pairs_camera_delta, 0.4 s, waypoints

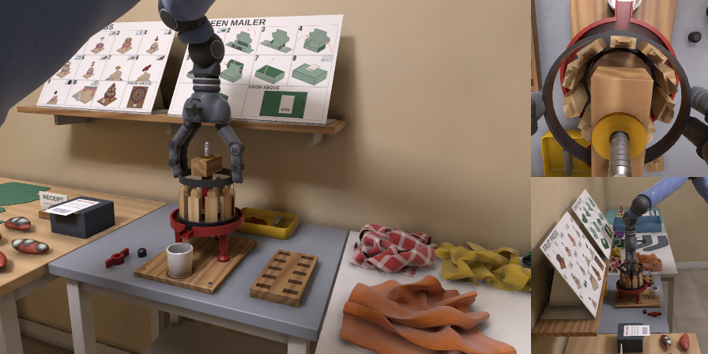R -135 -14 810, -3 97 24, -94 -11 31, 123, tips 0 -76 177, 15 69 178, -15 69 178. Base. Camera 395, 3 -97 -24

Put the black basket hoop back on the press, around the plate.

position x=-1 y=+6 z=+5 grip=-15 thumb thumb_x=+0 thumb_y=+17 thumb_z=+2 index index_x=+0 index_y=-13 index_z=+1 middle middle_x=+0 middle_y=-13 middle_z=+1 | base forward=+0 left=+1 turn_left=+0.0
